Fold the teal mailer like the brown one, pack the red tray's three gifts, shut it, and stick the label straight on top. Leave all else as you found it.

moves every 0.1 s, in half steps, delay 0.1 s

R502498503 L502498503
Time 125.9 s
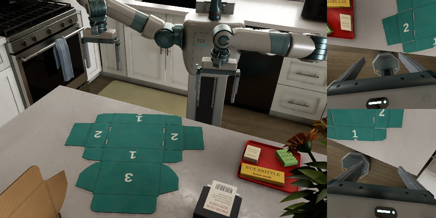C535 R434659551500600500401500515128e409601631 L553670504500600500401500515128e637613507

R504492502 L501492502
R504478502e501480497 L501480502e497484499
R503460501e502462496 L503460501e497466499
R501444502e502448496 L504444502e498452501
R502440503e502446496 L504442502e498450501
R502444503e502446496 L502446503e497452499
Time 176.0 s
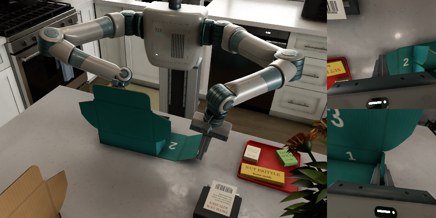C535 R440697479473557422405500532010e382627551 L533694447481598506407480531000e614625494

L452480518481490546500
L452490518471484537500
L458490517464480530510
L464476516461480524506
R499522504 L468456515461480521505
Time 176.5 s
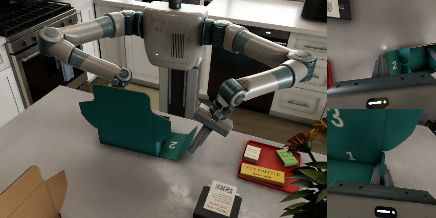C535 R440697479473557422405500532010e382627551 L525690449453588489414458529010e628629502

L462442516465482520500
L453440520470484517532
L437454524478486514500
L424468528483490509519e461496472
L414488530e443496461
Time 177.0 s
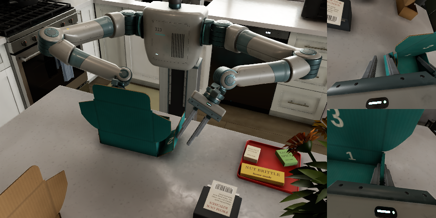C535 R440697479473557422405500532010e381627551 L517679453446574461416453528034e634629505

L410504531494498501511e430502455
L410526531498500498500e419510452
L415540528499500492500
L431540523495502481500
L450532518491502467493
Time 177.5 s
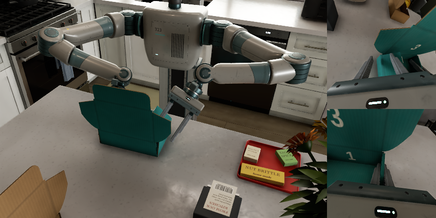C535 R440697479473557422405500532010e382627551 L498680459445571456416453528064e619630496

L471528511487502458500
L488538504486500452487
L502548500486500452500
L510552496487500456493
L512550496488500463500
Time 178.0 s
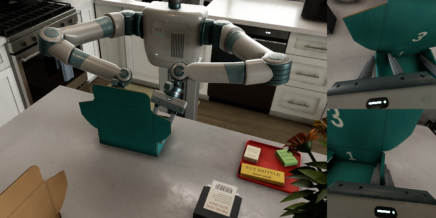C535 R440697479474557422405500532010e382627551 L492688462466579449407481532051e599626489

L514546496490500473491
L514532496486498488500
L515518495480498499488
L514504498473500506500
L514500498469500507490e510524500
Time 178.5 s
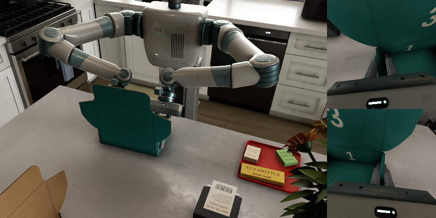C535 R440697479474557422405500532010e382627551 L494695461478576439405499532025e591628487

L514496498467498507500e506524499
L514494498466498505490e500526498
L512496498472498502490e493524497
L510498498478500500490e491518497
L510502496485500496490e491508497
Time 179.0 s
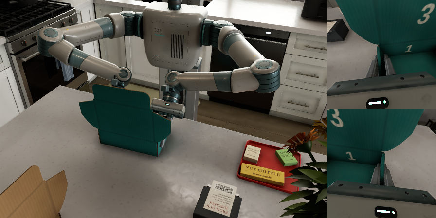C535 R440697479474557422405501532010e381628551 L495694461473562426405496532020e592633487

L508502497491500493490
hold
hold
hold
L500500500500500500500
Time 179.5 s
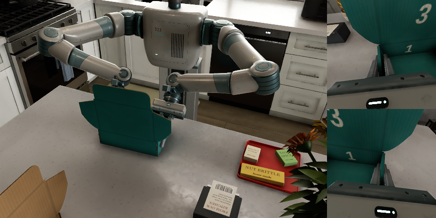C535 R440697479474557422405501532010e381627551 L495694461472558424405497532017e592634487

hold
hold
hold
L498500500500500500500
hold
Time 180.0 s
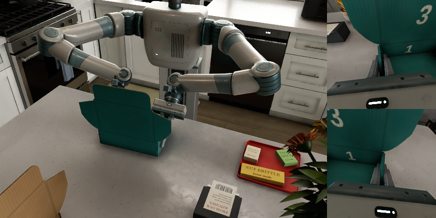C535 R440697479474557422405500532010e381627551 L495694461471558424406495532016e593634487

hold
hold
L498498500500500498520
hold
hold
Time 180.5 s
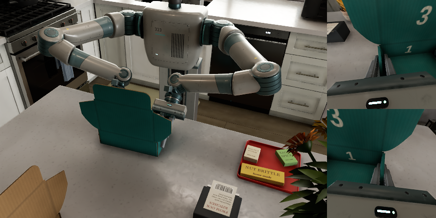C535 R440697479474557422405500532010e381627551 L495694461470558424406494533035e593634487

hold
hold
hold
L506506497505500491500
L509512492508498485500
L513512492508498485500
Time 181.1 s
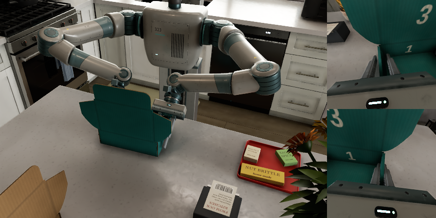C535 R440697479474557422405500532010e381627551 L496695461472560425405496532036e593634487

L513506494
L514500496500500498500
L512494496496500501494
L514492496494500501500
R497520505 L517490493494498501495
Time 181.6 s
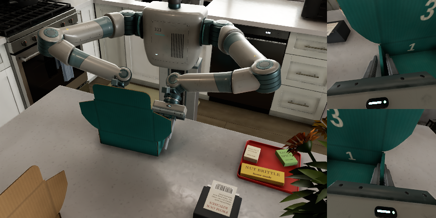C535 R440697479474557422405501532010e382627551 L497696460474562426406500533031e593632487

L517492493494498501500
L517494493494496499500
L515496494494496499500
hold
hold
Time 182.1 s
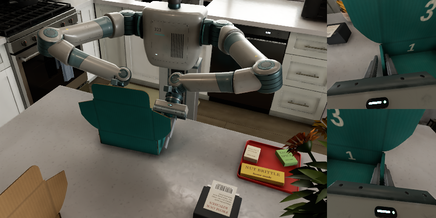C535 R440697479475557422405502531010e381628551 L497694460472559424406499534027e594632487

hold
L511498494497496496494
L507500495497496496487
L503500495
L501500496496496499493
L500502498
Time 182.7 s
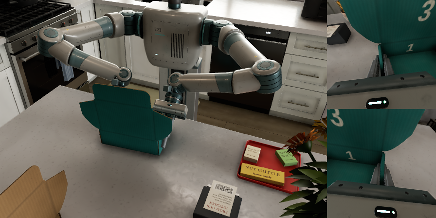C535 R441697479475557421405502531010e382628551 L497694461473559424406499534015e593633487

L498504498
hold
L498502500496500501497
hold
hold
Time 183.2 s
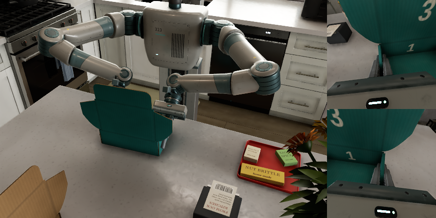C535 R441697479475557422405501532010e382628551 L497695460474559423405500532010e592634487

hold
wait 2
L496508501
L496518503494500501500
L496528503490500502500
L496536503488500502500
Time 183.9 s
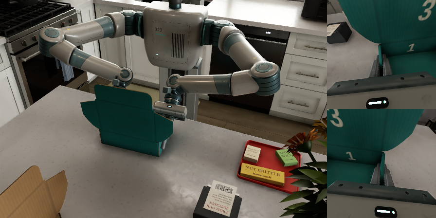C535 R441697479474557422405500532010e382628550 L497696460474558423405500532009e592634487

L496542503488500502500
L497546505488500504500
L497546505
L497548505
hold
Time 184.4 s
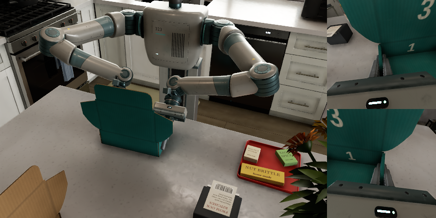C535 R441697479474557422405500532010e382628550 L497696460474555421405500532010e591636487

L497544505
hold
L497542505496500501503
L497540505
L496524503492500501500
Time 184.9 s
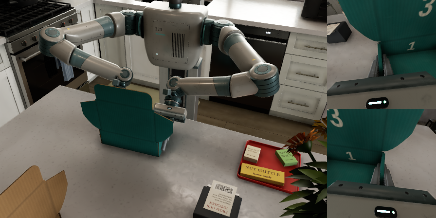C535 R441697479474557422405500532010e382628550 L497698461473558423405500532013e591636487

L498506498490498502500
L498494498492498501500
L496490499
hold
hold
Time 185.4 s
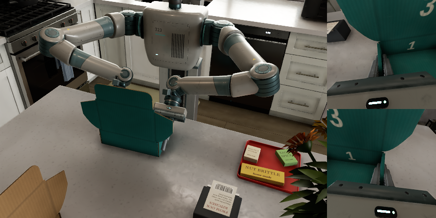C535 R441697479474557422405500532010e382628550 L497698460474559424405500532013e592635487

hold
L498498502496500501500
R489518506496502503519 L498498502498500500516
R489510506 L498490502
R489496508500502500500 L499478504502500498500
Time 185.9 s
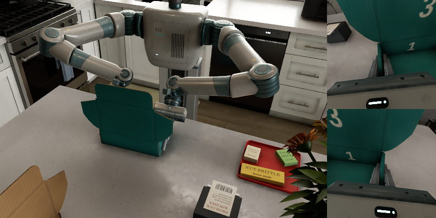C535 R441698479473557423405500533027e382628550 L497698460474558423405500532028e591636487

R499464516514498496500 L503456516515500494500
R507434533531498489500 L509436533535500488500
R519408545546496484500 L516420546548500484500
R521404557551500480493 L521418553552498483500
R498408563543510479500 L532430548543486491500e512416514
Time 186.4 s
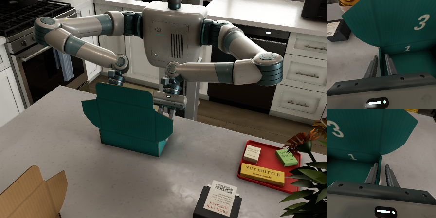C535 R441687484477573435405499532027e380616554 L498687465479573435405501532029e593624487

R468420568531524479496 L547446539530472497507
R448434565521534480500 L565460528519460503500
R444446554517538481497 L578468522513456504512
R450458540515540481500e476476542 L591478512513456506500
R458466527515540481500 L602490504513456504507
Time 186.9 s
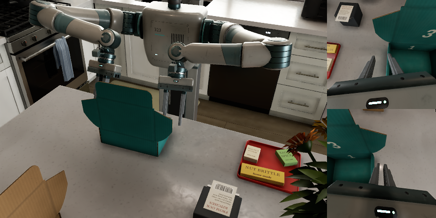C535 R434672497480588456414506550015e374602565 L510676472492585447401496509048e598611491

R463472520515540481500 L604502491513456504500
R464474516517540481496 L601508484511456504507
R464476516518540483500 L596512479511456504500
R464476516516540483500 L594514477511456504506
R464476518516540483500 L594514477513456504500e559514525
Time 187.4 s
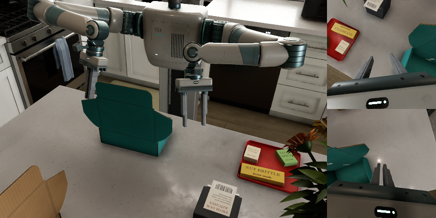C535 R426666501482595473433509574011e371599571 L532677469504589455403493476068e612613495

R464474518515540481497 L592514477513456506507e555516526
R464474516515540481500 L592514479511456506500e551516526
R466474516515540481500 L590516479511456504507e553518526
R466474516516538483500 L592516479511456504500e549518527
R466474516516538483495 L590514478513456504506e545516525
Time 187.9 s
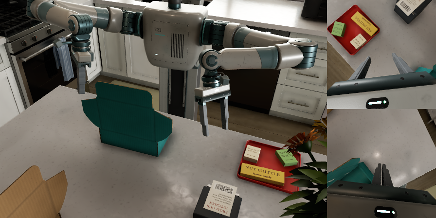C535 R418661504490599488460507591005e369599575 L551680464513593466416493446082e625616501

R466474516516538483500 L590514478513456504500e543516526
R470476515514538484500 L590514478511456504507e541516526
R478482512510526488500 L590514479511456504500e536516525
L590512479511456504507e534512525
L588512480511458504500
